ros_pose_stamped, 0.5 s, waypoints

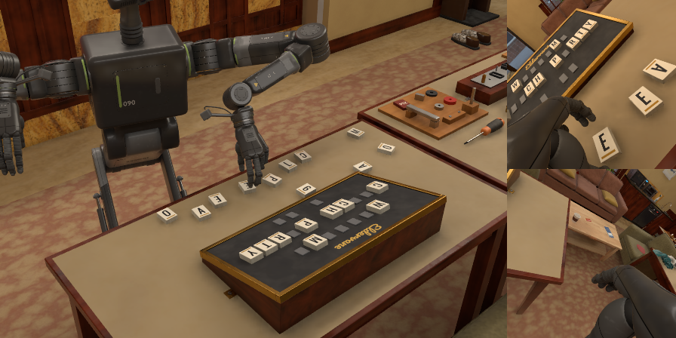R 367 -359 216, -1 0 -100, 99 -15 0, 96, tips 15 -12 123, 21 106 124, 4 106 125, -13 107 122, -28 104 102. L 410 217 47, 0 0 -100, -100 -5 0, 67, tips 15 -6 124, 24 -88 126, 7 -88 125, -10 -40 66, -22 -39 60. Base. Camera 1721 -274 996, -78 30 -55, 36 93 0
right_pose: {position: {x: 0.3666, y: -0.3594, z: 0.2163}, orientation: {x: -0.757, y: -0.654, z: 0.003, w: 0.001}}
right_gripper: {position: 0.0960}
right_thumb: {thumb_x: 0.0149, thumb_y: -0.0120, thumb_z: 0.1231}
right_index: {index_x: 0.0211, index_y: 0.1056, index_z: 0.1242}
right_middle: {middle_x: 0.0040, middle_y: 0.1063, middle_z: 0.1253}
right_ring: {ring_x: -0.0125, ring_y: 0.1067, ring_z: 0.1216}
right_little: {little_x: -0.0281, little_y: 0.1044, little_z: 0.1022}
left_pose: {position: {x: 0.4099, y: 0.2168, z: 0.0473}, orientation: {x: -0.723, y: 0.691, z: -0.001, w: 0.000}}
left_gripper: {position: 0.0671}
left_thumb: {thumb_x: 0.0148, thumb_y: -0.0058, thumb_z: 0.1242}
left_index: {index_x: 0.0240, index_y: -0.0878, index_z: 0.1257}
left_middle: {middle_x: 0.0067, middle_y: -0.0879, middle_z: 0.1253}
left_ring: {ring_x: -0.0098, ring_y: -0.0399, ring_z: 0.0663}
left_little: {little_x: -0.0216, little_y: -0.0389, little_z: 0.0596}
base: {forward: 0.0000, left: 0.0000, turn_left: 0.000}

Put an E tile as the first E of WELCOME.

right_pose: {position: {x: 0.3665, y: -0.3594, z: 0.2162}, orientation: {x: -0.757, y: -0.654, z: 0.003, w: 0.001}}
left_pose: {position: {x: 0.4119, y: 0.2152, z: 0.0260}, orientation: {x: -0.720, y: 0.694, z: -0.001, w: 0.001}}
left_gripper: {position: 0.0541}
left_thumb: {thumb_x: 0.0149, thumb_y: -0.0132, thumb_z: 0.1242}
left_index: {index_x: 0.0239, index_y: -0.0824, index_z: 0.1257}
left_middle: {middle_x: 0.0067, middle_y: -0.0802, middle_z: 0.1253}
left_ring: {ring_x: -0.0099, ring_y: -0.0399, ring_z: 0.0663}
left_little: {little_x: -0.0214, little_y: -0.0388, little_z: 0.0596}
